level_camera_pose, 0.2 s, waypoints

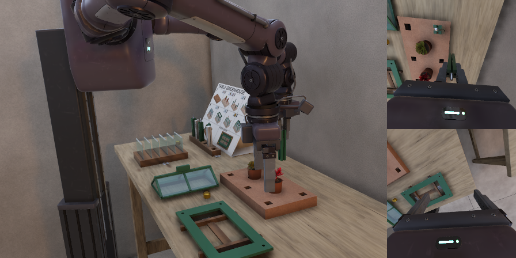R 131 309 721, 0 100 0, 0 0 -100, 110. L 285 378 1205, 0 100 0, 93 0 36, 20. Base. Camera 1391, -2 27 96, 100 7 0
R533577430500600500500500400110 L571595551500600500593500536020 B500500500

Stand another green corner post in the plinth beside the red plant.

R533577430501600500500500400110 L574598536500600500593500536000
